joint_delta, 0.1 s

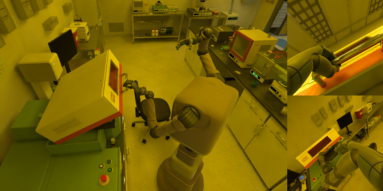R joints 117 35 -37 108 -79 93 -57, 294 -82 1712, -4 91 -42, 97 -7 -23, 83, tips 17 -11 104, 26 92 107, 7 92 107. L joints 34 13 -20 120 122 60 -133, 548 290 1466, 85 48 -19, -13 -16 -98, 0, tips 17 -37 103, 26 -44 106, 7 -44 106. Torso joints 578. Camera -179 980 2215, 47 -60 -65, -78 -63 1

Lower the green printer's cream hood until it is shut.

R502502502500502501501500 L412493476510410478577500t504476487i500520487m500510494 T499
